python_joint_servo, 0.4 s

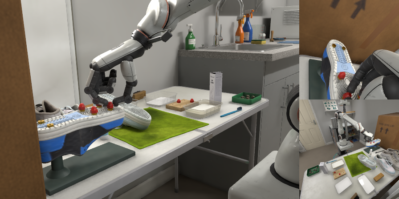R joints -18 -7 120 31 44 -76, 500 270 858, 5 10 -99, 57 82 11, 1, tips 23 49 155, 26 82 157, 9 62 98, -14 59 87, -31 57 79. Torso joints 282. Base. Camera -112 767 1072, 66 -71 -24, -74 -67 -3
arm.servo_j([-0.322, -0.122, 2.098, 0.549, 0.772, -1.325])
arm.gripper.move(0.001)
arm.move_thumb(0.023, 0.049, 0.155)
arm.move_index(0.026, 0.082, 0.157)
arm.move_middle(0.009, 0.062, 0.098)
arm.move_ring(-0.014, 0.059, 0.087)
arm.move_little(-0.031, 0.057, 0.079)
torso.move(0.282)
base.move(0.000, 0.000, 0.000)

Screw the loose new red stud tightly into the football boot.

arm.servo_j([-0.441, -0.211, 2.187, 0.219, 0.503, -0.597])
arm.gripper.move(0.000)
arm.move_thumb(0.026, 0.053, 0.153)
arm.move_index(0.026, 0.078, 0.155)
arm.move_middle(0.009, 0.062, 0.096)
arm.move_ring(-0.014, 0.059, 0.085)
arm.move_little(-0.030, 0.057, 0.077)
